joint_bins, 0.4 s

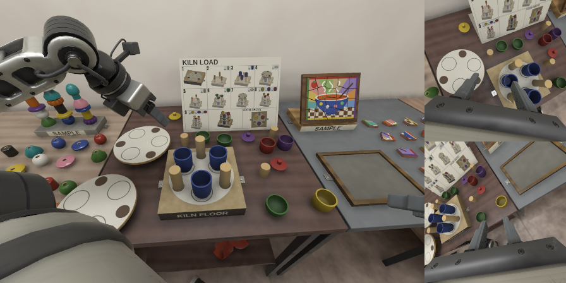R joints 129 67 -122 139 -97 51 61, 380 -153 220, 45 39 -81, 31 -91 -26, 34. L joints 124 104 -105 138 -98 84 32, 342 369 224, 48 -1 -87, -3 -100 -1, 71. Torso joints 373. Base. Head 32 42. Camera 111 44 472, 63 39 -68, 53 -85 0

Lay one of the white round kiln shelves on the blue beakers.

90 73 139 129 90 93 210 79 144 181 163 113 140 137 71 165 127 128 128 128 128 128
